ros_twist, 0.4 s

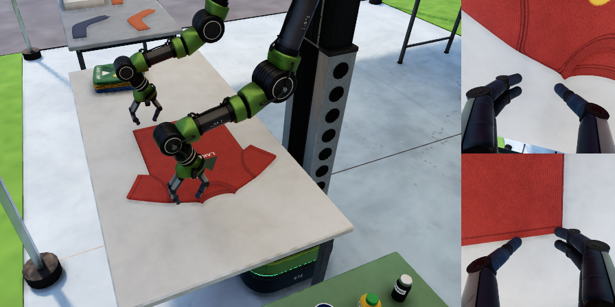R 520 -233 55, 11 0 -99, 99 0 11, 52, tips 0 -35 146, 12 34 147, -12 34 147. L 498 254 55, 15 1 -99, -99 -1 -15, 52, tips 0 35 146, 12 -34 146, -12 -34 146. Base. Camera 702 1105 912, -30 -72 -62, -92 38 0

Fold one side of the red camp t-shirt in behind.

right_twist: {linear: {x: -0.023, y: 0.007, z: -0.028}, angular: {x: 0.01, y: 0.11, z: 0.00}}
right_gripper: {position: 0.052}
right_thumb: {thumb_x: 0.000, thumb_y: 0.000, thumb_z: 0.000}
right_index: {index_x: 0.000, index_y: 0.000, index_z: 0.000}
right_middle: {middle_x: 0.000, middle_y: 0.000, middle_z: 0.000}
left_twist: {linear: {x: 0.002, y: -0.074, z: -0.028}, angular: {x: -0.02, y: 0.18, z: -0.02}}
left_gripper: {position: 0.051}
left_thumb: {thumb_x: 0.000, thumb_y: 0.000, thumb_z: 0.000}
left_index: {index_x: 0.000, index_y: 0.000, index_z: 0.000}
left_middle: {middle_x: 0.000, middle_y: 0.000, middle_z: 0.000}
cmd_vel: {linear: {x: 0.000, y: 0.000}, angular: {z: 0.000}}
